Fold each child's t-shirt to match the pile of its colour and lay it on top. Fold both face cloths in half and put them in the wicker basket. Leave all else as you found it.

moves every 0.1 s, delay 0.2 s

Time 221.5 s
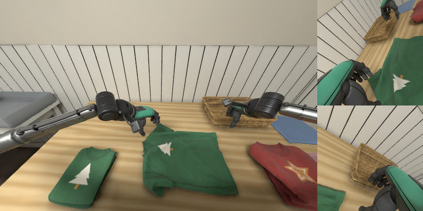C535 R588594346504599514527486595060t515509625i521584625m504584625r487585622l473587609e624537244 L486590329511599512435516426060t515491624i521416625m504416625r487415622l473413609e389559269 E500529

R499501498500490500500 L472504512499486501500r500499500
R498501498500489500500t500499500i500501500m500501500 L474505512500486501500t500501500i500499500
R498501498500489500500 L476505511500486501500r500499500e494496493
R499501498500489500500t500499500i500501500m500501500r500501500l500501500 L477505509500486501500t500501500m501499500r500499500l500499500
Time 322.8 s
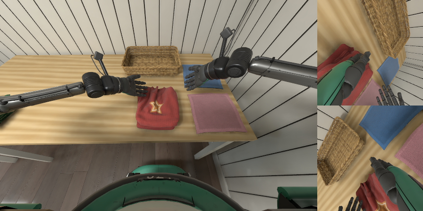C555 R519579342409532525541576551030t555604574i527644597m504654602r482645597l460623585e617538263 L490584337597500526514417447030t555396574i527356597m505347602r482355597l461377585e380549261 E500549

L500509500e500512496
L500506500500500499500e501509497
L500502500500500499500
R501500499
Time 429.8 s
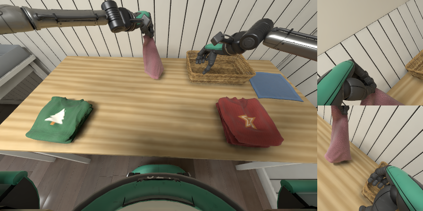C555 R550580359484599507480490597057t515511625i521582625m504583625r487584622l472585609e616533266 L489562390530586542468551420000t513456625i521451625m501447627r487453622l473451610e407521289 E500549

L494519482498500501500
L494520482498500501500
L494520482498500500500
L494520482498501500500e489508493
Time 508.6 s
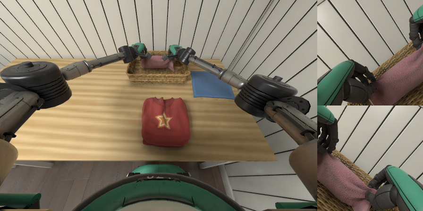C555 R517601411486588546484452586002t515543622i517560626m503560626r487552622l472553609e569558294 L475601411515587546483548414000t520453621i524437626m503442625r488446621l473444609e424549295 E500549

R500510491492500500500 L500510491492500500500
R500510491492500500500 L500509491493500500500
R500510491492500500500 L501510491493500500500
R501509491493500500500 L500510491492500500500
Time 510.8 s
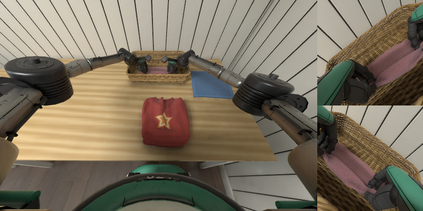C555 R517619397485599507483491598002t516542623i519559626m504559626r487552622l472553609e566558295 L475619396515599506483509402000t520454622i524438626m503443625r488446621l473444609e428548297 E500549

R500497500t499494501i502499499m500500499r500507500l501507500 L500496500t496501499i497508497m500501499r500496500l500496500
R500497500t498490502i501501499m500502499r500508500l500507500 L500496500t496512502i498502499m500497500r500493500l500494500
R500497500i500500499m500501499r500504500l500505500 L500497500i499502499l500494500
R500497500t498490501i500504500m500504500r500505500l500506500 L500497499t497513502i500498499m501494500r500494500l500493500
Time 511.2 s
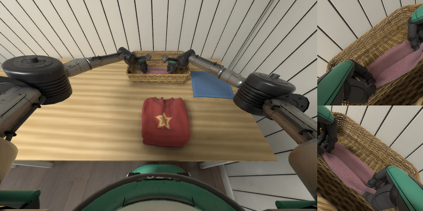C555 R517618396485599506483491598007t517538623i521560626m504559626r487557622l472559609e567558295 L475618396515599506483509402002t518457622i521438626m504442625r488444621l473442609e427547297 E500549

R500497500t499497500i500502500m500502500r500503500l500504500 L500497499t499507501i500498500m500497500r500497500l500496500
R500497499t500496499i500505500m500505500r500505500l500506500 Lt500506500i500495500m500495500r500495500l500495500
R500497499t501500500i500502500m500502500r500502500l500502500 L501498500t500502500m500498500r500497500
Rt500496500i500505500m500505500r500505500l500505500 L501497499t500504500i500495500m500495500r500495500l500495500
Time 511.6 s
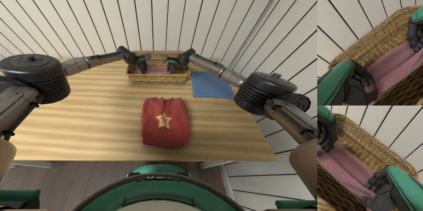C555 R517617396485599506483491598019t515529625i521563625m504562625r487563622l472565609e567557295 L475617396514599506483509402018t515470624i521438625m504437625r488437621l473435609e427547297 E500549

R500498499t500498500i500503500m500503500r500503500l500503500 L500497499t500502500i500497500m500497500r500497500l500497500
R500498499t500495500i500505500m500506500r500506500l500505500 L499498499t500505500i500495500m500495500r500495500l500495500
R500497500t500498500i500502500m500502500r500502500l500502500 L500498499t500502500i500498500m500498500r500498500l500498500
R500497500t500495500i500505500m500505500r500505500l500505500 L500498500t500505500i500495500m500495500r500495500l500495500
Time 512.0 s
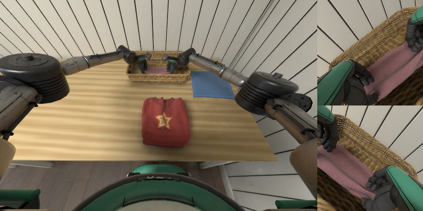C555 R517616396485599506483491598026t515526624i521567625m504567625r487568622l472570609e568557295 L475616396515599506483509402026t515474624i521433625m504432625r488432621l473430609e426546297 E500549

Rt500498500i500502500m500502500r500502500l500502500 L500498500t500503500i500498500m500498500r500497500l500497500
R500498499t500496500i500504500m500504500r501504500l500504500 L500498499t500504500i500497500m500497500r500496500l500497500
R500497499i500502500m500502500 L500497499i500498500m500498500l500498500
R500497500i500502500m500502500r500502500 Li500498500
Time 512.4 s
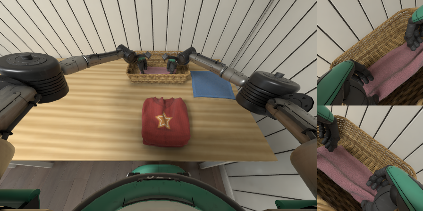C555 R517615396485599506483491598035t515522624i521572625m504572625r487572622l472574609e568557295 L475615396515599506483509402035t515478624i521428625m504428625r488427622l472425609e426546296 E500549

R500497500 L500497500
R500496500 L500496500
R500494500t500499500i500501500 L500494500i500499500m500499500l500499500
R500492499 L500492499e497492500
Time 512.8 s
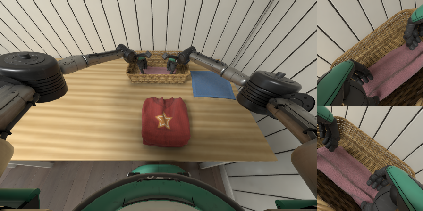C555 R517614396485599506483491598039t515520624i521574625m504574625r487575622l472576609e569556295 L475614396514599506483509402039t514480624i521426625m504426625r488425622l472424609e426545296 E500549

R500491499 L500490499
R500490499501500500500e505493501 L500489499501500500500
R501489499m500501500r500501500l500501500 L500489499t500501500r500499500
R501489499 L499489499
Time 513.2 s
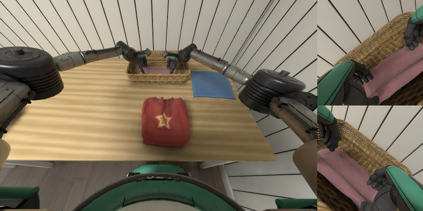C555 R517611396485599507483491598040t515519624i521575625m504574625r487575622l472576609e570554295 L475611396515599506483509402040t515480624i521425625m504425625r488425622l472423609e424542297 E500549

R500491499 L499491499
R500491499 L500492499
R500493499 L500493499501500500500
R500496500501500500500
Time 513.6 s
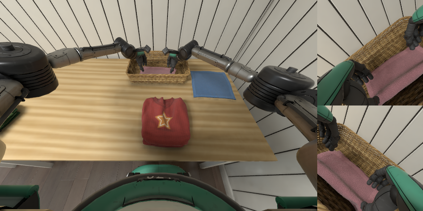C555 R517607396485599507483490598041t515519624i521575625m504575625r487575622l472577609e572553295 L475607395514599507483510402041t514481624i521425625m504425625r488425622l472423609e422540296 E500549

L500498500
hold
hold
hold
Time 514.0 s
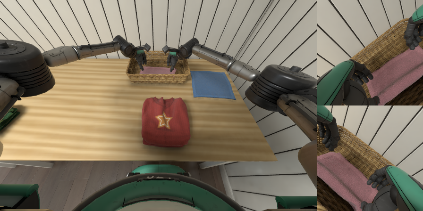C555 R517605395485599508483489598041t515519624i521575625m504575625r487575622l472577609e573552295 L475605395514599508483511402041t514481624i521425625m504425625r488425622l472423609e422540296 E500549

hold
hold
L501500499
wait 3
R501496500t500497500i500502500m500502500r500502500l501502500 L501496499t501502500i500498500m500498500r500498500l500498500
R502493500 L501492499501499500500t501503500i500497500m500497500r500497500l500497500
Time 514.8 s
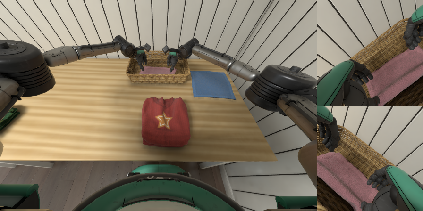C555 R517605395485599508483489598041t515519624i521575625m504575625r487575622l472577609e573552295 L475605395514599508483511402041t514481624i521425625m504425625r488425622l472423609e422540296 E500549

R502489499501499500500t500496500i500503500m500503500r500503500l500503500 L502489499t500503500i500497500m500497500r500497500l500497500
R502488499502499500500 L502489499501499500500t500503500i500498500m500498500r500498500l500498500
R503487500t501497500i500503500m500503500r500503500l500503500 L503487499t500503500i500497500m500498500r500498500l500497500
R504487500501500500500 L503487499501500500500m500498500r500498500
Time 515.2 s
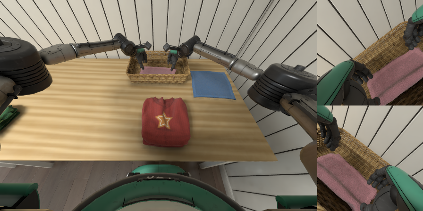C555 R518601395485598509482488598047t514516624i521578625m504578625r487578622l472580609e574551295 L476601395514598510484512402047t515484624i521422625m504422625r488422622l472420609e421537296 E500549

R504488500501499500500t500497500i500503500m500503500r500503500l500503500 L503488498502500500500t500503500i500497500m500497500r500497500l500497500
R504489499501499500500t500498500 L504489498
R506490499501499500500t500497500i500503500m500502500r500503500l500503500 L506490498501499500500t500503500i500498500m500497500r500497500l500498500
R507492500502499500500m500502500 L508492498501498500500i500498500l500498500
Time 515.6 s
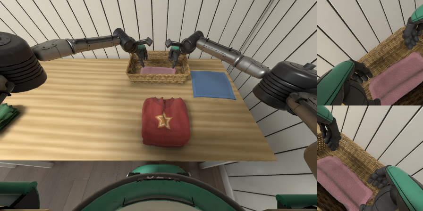C555 R519596395485598511481487597053t515513624i521581625m504581625r487581622l472583609e577550295 L477596394514598512485514402053t515487624i521419625m504419625r487419622l472416609e420535296 E500549

R509493500t500497500i500503500m500502500r500502500l500502500 L510493498501498500500t500503500i500498500m500498500r500498500l500498500e504492501
R511493500501499500500m500502500r500502500l500502500 L512493497502499500500i500498500m500498500r500498500l500498500
R512492499501498500500t500498500i500502500m500502500r500502500l500502500 L513493497502499500500t500502500i500498500m500498500r500498500l501498500
R512493499502498500500t500498500i500502500m500503500r500503500l500502500 L513493497t500502500i500498500m500498500r500498500
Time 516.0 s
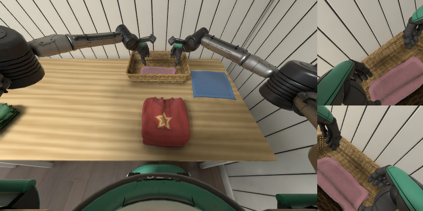C555 R523593395485598513480485597059t515510624i521584625m504583625r487584622l472586609e580549293 L482593394514598514487516402058t515490624i521417625m504417625r487416622l472414609e421532296 E500549

R513494500t500498500i500502500 L513493497501499500500t500502500i500497500m500498500r500498500l500498500
R512495500501499500500t500498500i500502500m501502500r500502500l500502500 L513494497501498500500t500502500m500498500r500498500
R510496500501498500500t500498500i500502500m501502500r500502500l501501500 L511496498501498500500t500502500i500498500m500497500r500497500l500498500
R507497499t500498500l501501500e506496497 L508496498502499500500r500498500
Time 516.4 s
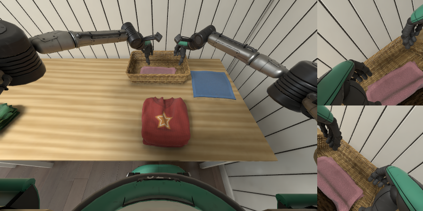C555 R529590395485598515478482596063t515508624i521586625m504586625r487587622l472589609e585548292 L487590393514598516489517402063t515492624i521414625m504414625r487414622l472411609e423531297 E500549

R505498499501499500500m500501500 L504498499i500499500
R501498500
hold
hold
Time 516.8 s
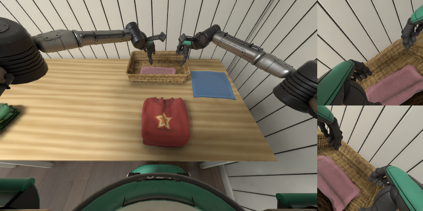C555 R531590395485598515476481595066t515506625i522587625m504587625r487588622l473590609e586547291 L489590392513597518490519402066t515493624i521413625m504412625r487412622l473411609e424530297 E500549

B500499499
B500492494
B500479483
B499466472
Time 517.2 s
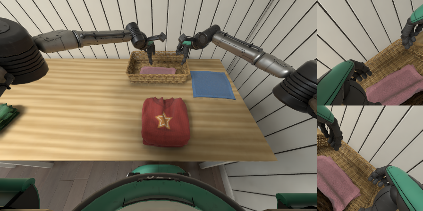C555 R531590395485598515476481595066t515506625i522587625m504587625r487588622l473590609e587547291 L490590392514597518490519402066t515493624i521413625m504412625r487412622l473411609e425531297 E500549

B499456465
B498450461
B498450461
B498457465
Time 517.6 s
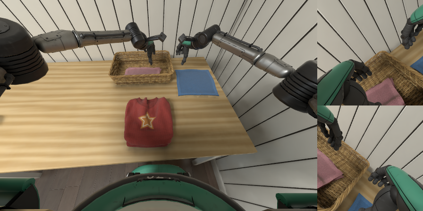C555 R531590395485598515476481595066t515506625i522587625m504587625r487588622l473590609e586547291 L489590392514598518490519402066t515493624i521413625m504412625r487412622l473411609e424530297 E500549

B499467473
B500480483
hold
hold
